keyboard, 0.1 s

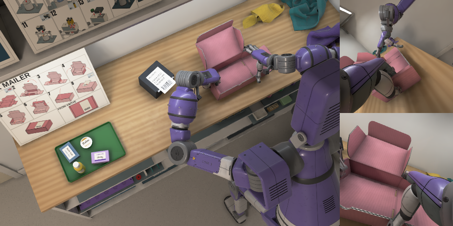R 378 1324 742, -25 97 -4, -37 -5 93, 96, tips 15 -36 106, 21 130 106, 4 131 108, -12 131 104. L 199 1330 650, 13 99 11, -86 17 -49, 10, tips 15 -36 124, 23 -60 125, 6 -60 125, -10 -42 55. Base. Camera 1367, 1 93 36, 100 -1 0

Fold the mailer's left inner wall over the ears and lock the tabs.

L> r5 x10 thumb 2 -14 -7 index -1 6 -3 middle -1 7 -3
